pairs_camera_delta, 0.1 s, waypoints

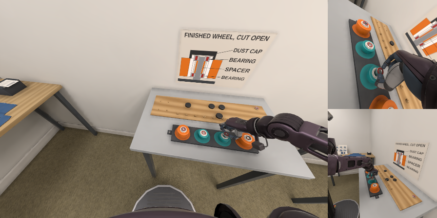R 282 112 494, 1 66 75, -56 -62 55, 9, tips 15 24 91, 15 52 92, 5 37 53, -9 36 47, -18 35 43. Base. Camera 1359, 0 -66 -75

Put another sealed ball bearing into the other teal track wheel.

position x=+0 y=+5 z=+5 grip=-9 thumb thumb_x=+0 thumb_y=+4 thumb_z=-2 index index_x=+1 index_y=-7 index_z=-4 middle middle_x=+0 middle_y=+0 middle_z=+0 ring ring_x=+1 ring_y=-1 ring_z=+1 little little_x=+1 little_y=-1 little_z=+1 | base forward=+0 left=+0 turn_left=+0.0
